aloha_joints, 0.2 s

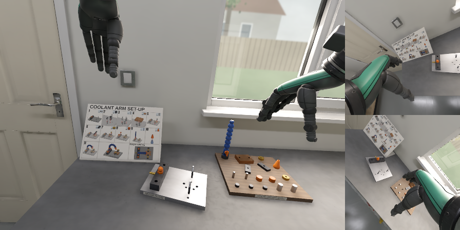R joints -13 88 71 113 93 -101 21, 391 -409 388, 0 0 -100, 100 0 0, 96, tips 15 -12 123, 21 106 124, 4 106 125, -13 107 122, -28 104 102. L joints 121 -4 -49 55 51 -112 45, 555 -38 489, 0 0 -100, -100 0 0, 96, tips 15 12 123, 21 -106 124, 4 -106 125, -13 -107 122, -28 -104 102. Torso joints 200. Base. Head -21 9. Camera 170 -33 511, 88 -36 -32, -36 -93 6
[2.119, -0.062, -0.857, 0.962, 0.883, -1.951, 0.784, 1.00, 0.015, 0.012, 0.123, 0.021, -0.106, 0.124, 0.004, -0.106, 0.125, -0.013, -0.107, 0.122, -0.028, -0.104, 0.102, -0.221, 1.536, 1.237, 1.971, 1.630, -1.756, 0.374, 1.00, 0.015, -0.012, 0.123, 0.021, 0.106, 0.124, 0.004, 0.106, 0.125, -0.013, 0.107, 0.122, -0.028, 0.104, 0.102, 0.200, 0.000, 0.000, 0.000, -0.369, 0.158]

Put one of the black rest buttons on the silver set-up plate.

[2.121, -0.065, -0.859, 0.957, 0.883, -1.950, 0.783, 1.00, 0.015, 0.012, 0.123, 0.021, -0.106, 0.124, 0.004, -0.106, 0.125, -0.013, -0.107, 0.122, -0.028, -0.104, 0.102, -0.221, 1.534, 1.237, 1.970, 1.630, -1.755, 0.372, 1.00, 0.015, -0.012, 0.123, 0.021, 0.106, 0.124, 0.004, 0.106, 0.125, -0.013, 0.107, 0.122, -0.028, 0.104, 0.102, 0.200, -0.021, -0.040, 0.094, -0.369, 0.158]
